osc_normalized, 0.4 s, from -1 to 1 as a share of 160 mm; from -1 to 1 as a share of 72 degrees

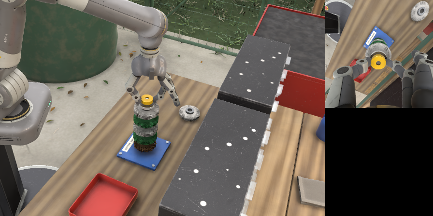R 552 -29 262, 0 0 -100, 98 17 0, 34, tips 0 -31 176, 30 96 176, 0 26 178, -30 98 175. Camera 562 -985 1012, 4 77 -64, 100 1 7

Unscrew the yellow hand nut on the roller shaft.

[-0.007, 0.009, 0.002, 0.000, -0.002, 0.600, 0.75, 0.000, 0.000, 0.000, 0.000, 0.000, 0.000, 0.000, 0.000, 0.000, 0.000, 0.000, 0.000]
